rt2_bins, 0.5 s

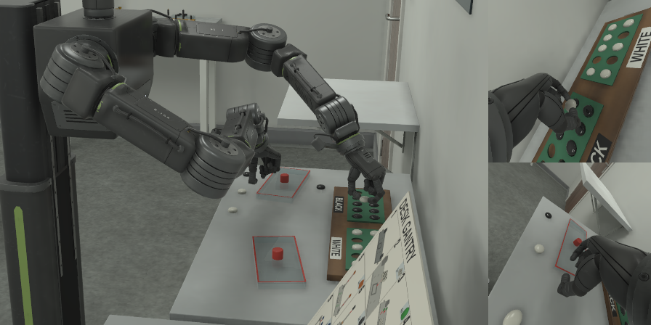R 378 135 830, 0 0 -100, 34 94 0, 17, tips 13 19 91, 14 60 92, 6 37 62, -8 34 55, -18 33 50. L 624 49 832, -1 0 -100, -87 49 1, 9, tips 15 -24 91, 15 -53 92, 6 -37 55, -8 -35 49, -18 -34 45. Base. Camera 588 -1481 1456, -14 93 -33, 99 16 1

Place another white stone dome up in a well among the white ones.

0 102 153 112 129 127 156 201 128 128 128 128 128 128 128 128 128 128 128 128 128 128 128 145 47 122 128 128 128 255 128 126 128 128 130 127 128 128 127 128 128 128 128 127 128 128 128 128
